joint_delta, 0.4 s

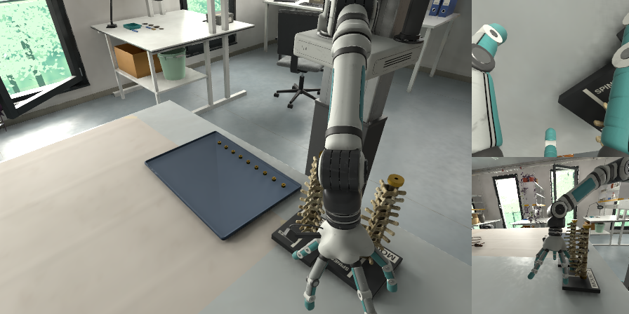R joints -42 80 42 15 47 -139, 610 553 60, 4 28 -96, -99 14 0, 158, tips 0 -86 147, 112 -36 130, 56 71 145, -50 70 147, -109 -35 133. Torso joints 887. Base. Camera 974 721 626, -45 -68 -59, -83 56 -2

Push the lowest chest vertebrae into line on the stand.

R497509484499503511486t500500500i502499498m488496504r500500500l496499496 B500500500
